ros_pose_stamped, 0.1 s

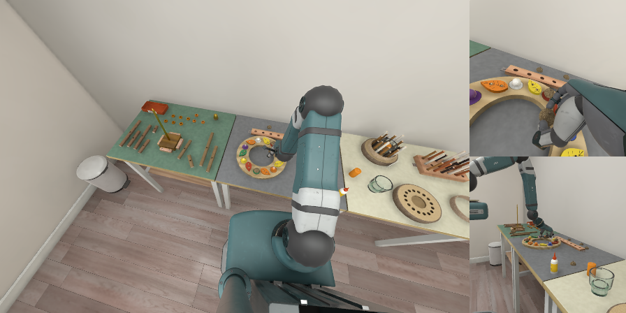R 574 1 50, 16 30 -94, 89 -46 0, 18, tips 17 20 107, 18 62 109, 6 44 66. Base. Camera 9 178 873, 53 4 -85, 7 -100 0
pose: {position: {x: 0.5743, y: 0.0014, z: 0.0501}, orientation: {x: -0.841, y: -0.513, z: -0.147, w: 0.088}}
gripper: {position: 0.0176}
thumb: {thumb_x: 0.0172, thumb_y: 0.0204, thumb_z: 0.1067}
index: {index_x: 0.0182, index_y: 0.0623, index_z: 0.1086}
middle: {middle_x: 0.0063, middle_y: 0.0438, middle_z: 0.0659}
base: {forward: 0.0000, left: 0.0000, turn_left: 0.000}

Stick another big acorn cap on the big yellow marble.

pose: {position: {x: 0.5577, y: 0.0556, z: 0.0510}, orientation: {x: -0.813, y: -0.556, z: -0.142, w: 0.096}}
gripper: {position: 0.0027}
thumb: {thumb_x: 0.0168, thumb_y: 0.0225, thumb_z: 0.1054}
index: {index_x: 0.0189, index_y: 0.0577, index_z: 0.1066}
middle: {middle_x: 0.0063, middle_y: 0.0438, middle_z: 0.0658}
